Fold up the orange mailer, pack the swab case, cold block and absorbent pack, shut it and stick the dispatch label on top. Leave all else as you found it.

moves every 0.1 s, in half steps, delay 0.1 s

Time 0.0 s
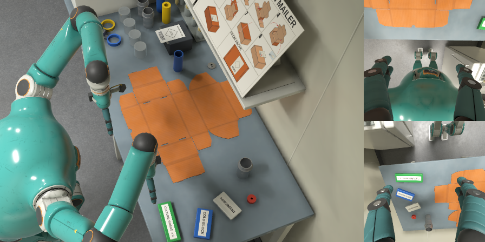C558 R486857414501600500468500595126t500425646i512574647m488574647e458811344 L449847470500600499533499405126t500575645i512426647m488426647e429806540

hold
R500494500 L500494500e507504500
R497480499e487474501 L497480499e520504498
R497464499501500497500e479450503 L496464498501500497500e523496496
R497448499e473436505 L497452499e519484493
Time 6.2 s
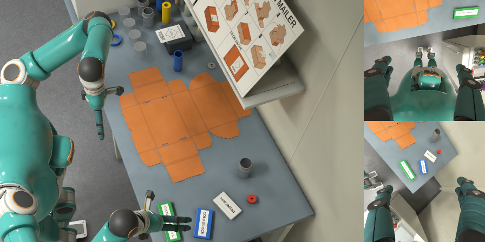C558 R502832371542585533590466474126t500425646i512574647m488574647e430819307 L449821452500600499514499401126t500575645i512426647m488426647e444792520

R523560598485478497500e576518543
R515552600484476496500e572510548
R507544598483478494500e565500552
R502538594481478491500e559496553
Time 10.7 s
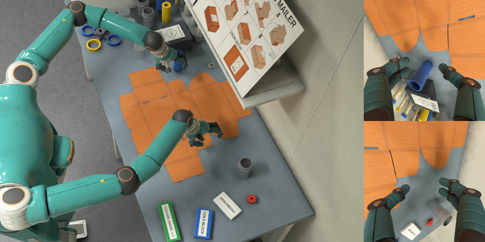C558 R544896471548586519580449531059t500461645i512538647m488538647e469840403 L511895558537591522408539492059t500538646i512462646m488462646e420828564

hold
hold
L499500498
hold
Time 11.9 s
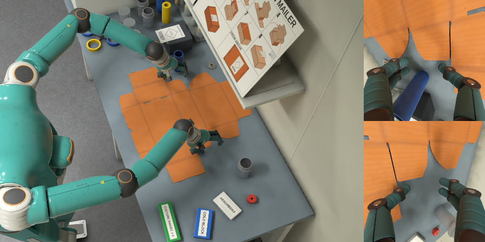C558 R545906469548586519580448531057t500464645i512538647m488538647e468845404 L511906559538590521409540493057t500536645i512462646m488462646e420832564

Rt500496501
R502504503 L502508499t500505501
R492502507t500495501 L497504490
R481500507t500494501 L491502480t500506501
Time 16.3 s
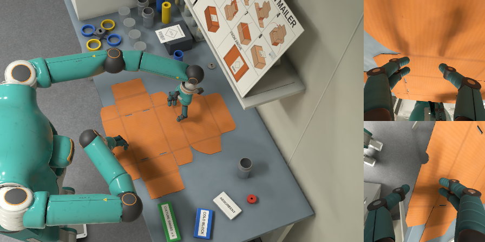C558 R455909465530591528567459562059t500461645i512538647m488538647e472846384 L511905513473596495535505407060t500539646i512462646m488462646e453840523

hold
R502512508504506495500 L501514497
R506522515507510491500 L500526496500502500500
R511522515 L499534494
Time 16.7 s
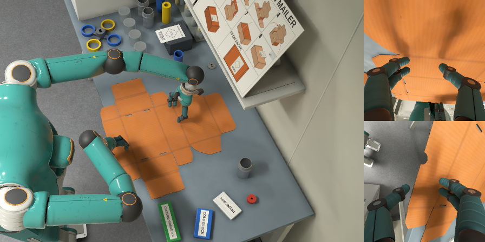C558 R456911466534590529568456558059t500461645i512538647m488538647e471849385 L511908512473596495535505406060t500539646i512462646m488462646e453842521

R520512514 L501528497
R522508515502500499500 L501524497
R521504513
R517486509 Lt500503501i500503501
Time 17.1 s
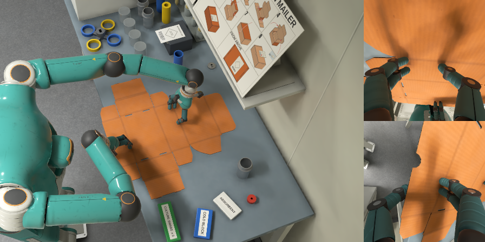C558 R459913469535589529568454557059t500461645i512538647m488538647e471850386 L511909511474596495534504406059t500536645i512460646m488462646e454842520

R510464506
R509440504e510456501 Lt500504501
R514422504 Lt500505501i500505501
R522410506500504500500 Li500505501
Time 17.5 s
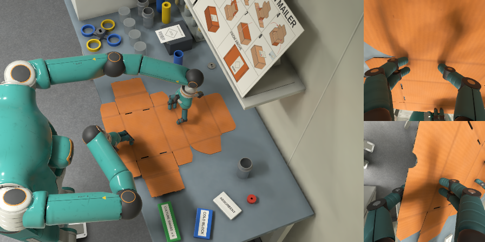C558 R461902470535589530568454557060t500460645i512538647m488538647e472842386 L511909511474596495534504406059t500537645i512460646m488462646e454843521

R531406510498508501500 Li500505501
R542406512498512501500t500502500 Lt500505502i500505502
R550408515500516500500 Lt500506502
R558414517500522500500e497442515 Li500506502
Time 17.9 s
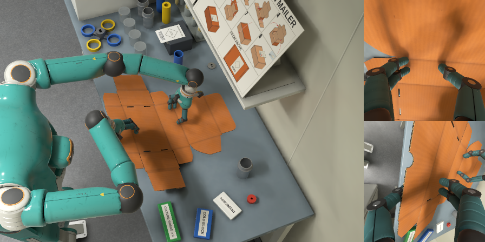C558 R468882472537589527573454551060t500460645i512538647m488538647e473831387 L511909511474596495535504406059t500537645i512461647m488462646e454842521

R567422519499526498500e496444521 L500526500501502502500i500506501
R575430521499528498500 Lt500506501
R581436524500528500500 Lt500506501
R588444527500522500500 Lt500507501i500506500
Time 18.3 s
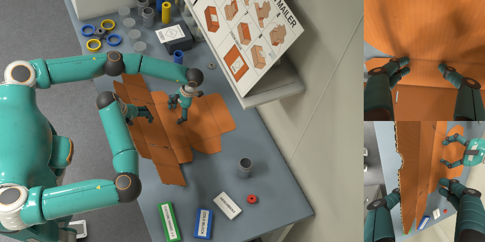C558 R483867475541589518582455536060t500460645i512538647m488538647e472821392 L511909511474596495535504406059t500538645i512462647m488462646e454842521

R592456530500514500500t500503501
R595468532501508497500
R596476534t500503500
R597486536 Li500505499
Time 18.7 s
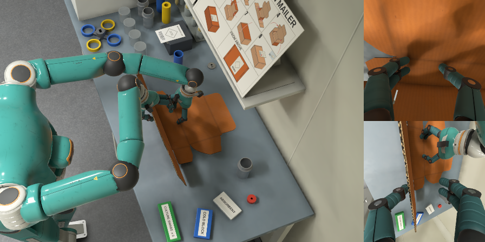C558 R502859481543589515584455530059t500461646i512538647m488538647e470818400 L511909512474596495535504406059t500538645i512462647m488462646e454842521

R598494537e480494556
R595502535502500499500 Lt500507501
R589506533 Li500505500
R564512523t500504500
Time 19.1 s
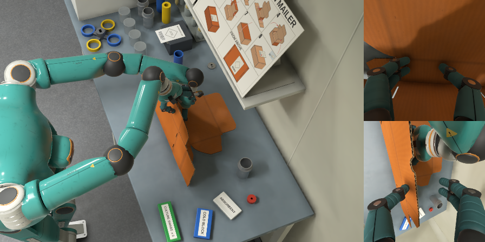C558 R521859489542590515584455531060t500461646i512538647m488538647e464818414 L512909512474596495534504406059t500539645i512463646m488462646e453842521

R531506510
R491498493t500503499
R454490481 Li500503501
R431490469
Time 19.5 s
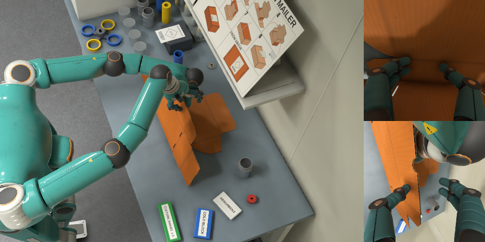C558 R519859488543589516584454531057t500463645i512538647m488538647e465818412 L512909512474596495534504406060t500539645i512463646m488462646e453842521

R418496467t500501500e525488432
R413506466t500499500e518490441
R413518466 Li500503501
R414528464 L495514496
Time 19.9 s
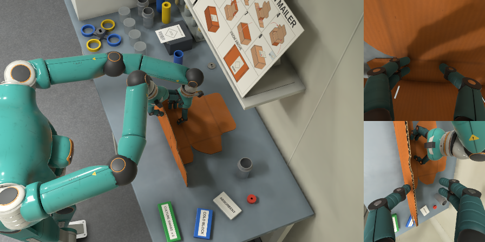C558 R500859481544588516583453530058t500463645i512538647m488538647e469817399 L512909512474596495534504406060t500539645i512463646m488462646e453842520

R418536467 L483488494501500497500t500506501i500502501
R422542469498498501500t500499500 L469462490501500495500t500505501
R425548475498490501500 L458444492501500495500t500499500i500499500
R426554476498484504500e506522478 L451448487500500496500t500495499i500498499
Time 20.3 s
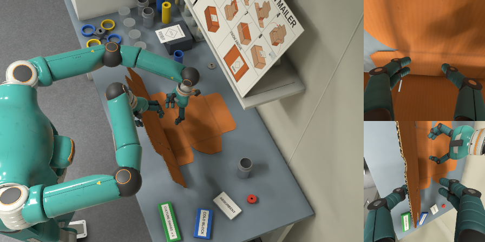C558 R484867475543588518582453533059t500462645i512538647m488538647e472821393 L507902510478597496534504406064t500544646i512465647m488462646e448838534

R430560476498484504500 L447466485
R433560477499484503500 L444480484i500498500
R435562480499482503500 L441494482500500504500
R442566483501480502500 L439506480500500507500t500499500
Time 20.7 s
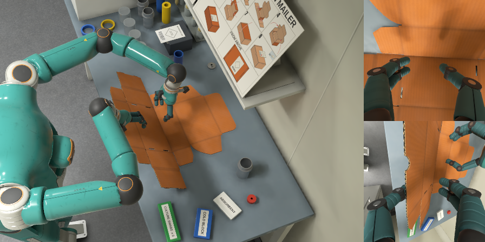C558 R469879471540589522577454544059t500461645i512538647m488538647e473827389 L495896506479598497534504406060t500540645i512463647m488462646e442835544

R453576488501478502500 L451518484
R468582493498478501500 L465530492499500505500
R477588497498482501500e499548494 L478540499499500505500
R486586499501486502500e496546493 L488542503499500505500
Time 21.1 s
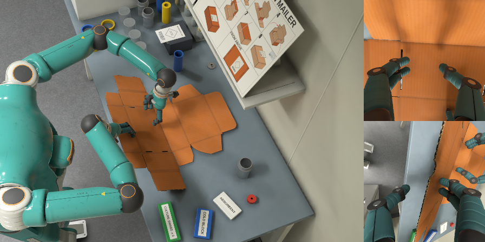C558 R461896469536589528570454555059t500461645i512538647m488538647e473838387 L487901504475597496534505406060t500539645i512462647m488462646e439838547

R492572498 L492540502
R497558499 L494532501499500503500
R501550502 L497528502
R503542501 L498522501
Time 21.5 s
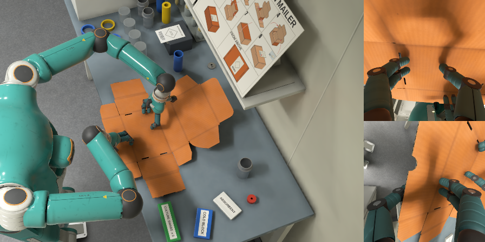C558 R460909469535589529568454557059t500461645i512538647m488538647e472846386 L485908504473596495534505406060t500539645i512462647m488462646e439841547

R502524499 L500522500
L500524500
L498524501
hold
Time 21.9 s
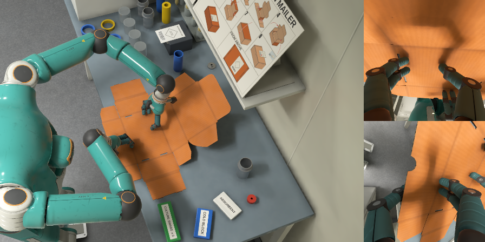C558 R460912469535589529568454557060t500461645i512538647m488538647e471848386 L485909504474596495534505406059t500538645i512461646m488462646e439842547

Rt500501501 Li500502501
Lt500502501
Li500503501
R504500502
R506498503
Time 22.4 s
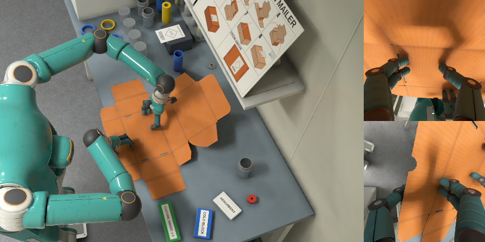C558 R460912469535589529568454557060t500461646i512538647m488538647e471848386 L485909504474596495534504406059t500538645i512461646m488462646e439842547

R506498503 Lt500503501
Rt500501499 Li500504502
Lt500503502
Rt500502499
hold
R506484503498498501500 Lt500503501i500504501
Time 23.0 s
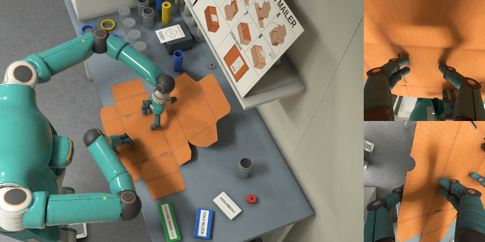C558 R461912469535589529568454557060t500460645i512538647m488538647e471848386 L485909504474597495534505406059t500538646i512462647m488462646e439842547

R511462503498496501500t500503500
R516446511
R521440520500500500500e505456513
R530442527500506500500e504456519
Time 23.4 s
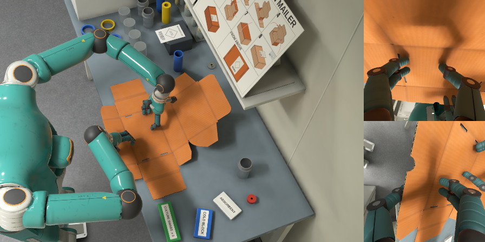C558 R462904471535589530568455558061t500460645i512538647m488538647e472841387 L485909504474597495534504406059t500538646i512462647m488462646e439842547

R541448527500514500500t500504500 Lt500504500
R552458525500520500500
R562470522500524500500t500505500 Li500504501
R565484520500526500500 Li500504501
